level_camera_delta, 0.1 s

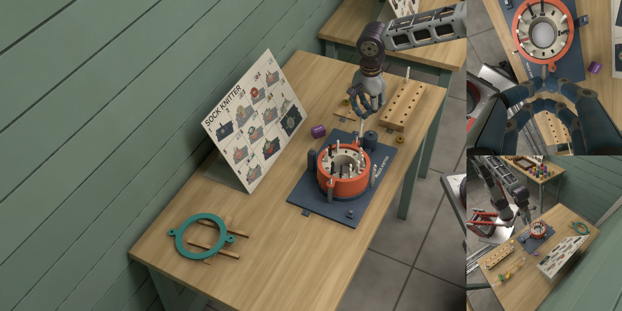R 287 1079 1173, 0 100 1, -68 -1 73, 0, tips 18 -8 146, 18 7 146, -18 4 145, -18 -5 145. Camera 1335, -7 72 69, 99 10 0

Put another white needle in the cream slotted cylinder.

R491497491499500501500t500523487i500467479m500470479r500530480
